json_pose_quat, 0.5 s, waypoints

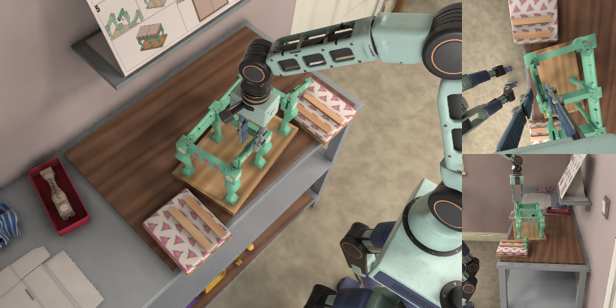R 500 61 1015, 0 0 -100, 100 -1 0, 30. Base. Camera 204 609 1966, 28 -44 -85, -82 -57 2
{"arm": {"position": [0.500, 0.061, 1.015], "rotation": [0.001, -0.712, -0.702, -0.001], "gripper": 0.030}, "base": [0.000, 0.000, 0.000]}

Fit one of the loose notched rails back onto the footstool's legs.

{"arm": {"gripper": 0.001}}
